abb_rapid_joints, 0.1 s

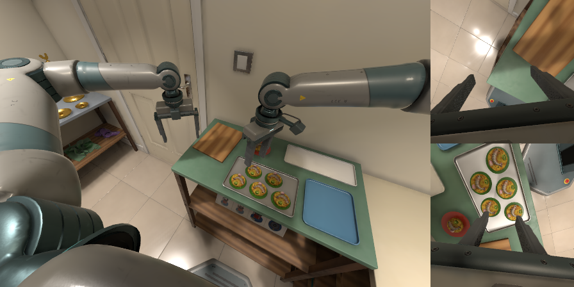R joints 105 11 -102 106 -78 77 34, 510 46 144, 0 0 -100, -85 52 0, 61. L joints 104 64 -105 117 94 -85 87, 517 368 122, 0 0 -100, 57 -82 0, 128. Torso joints 702. Base. Camera 130 35 579, 64 28 -71, 41 -91 0
T_ROB_R: MoveAbsJ [105.2,10.6,-102.3,105.5,-78.3,76.9,33.5], vmax, fine, tool0;
T_ROB_R: g_MoveTo 61.3;
T_ROB_L: MoveAbsJ [103.9,64.1,-105.2,117.1,94.2,-84.8,87.0], vmax, fine, tool0;
T_ROB_L: g_MoveTo 127.7;
Set_torso [702.2];
Set_base [0.0,0.0,0.0];

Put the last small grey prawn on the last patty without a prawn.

T_ROB_R: MoveAbsJ [106.4,11.5,-101.3,104.8,-76.5,78.4,31.9], vmax, fine, tool0;
T_ROB_R: g_MoveTo 101.3;
T_ROB_L: MoveAbsJ [103.9,64.1,-105.2,117.0,94.2,-84.8,87.0], vmax, fine, tool0;
Set_base [0.0,-0.1,0.0];
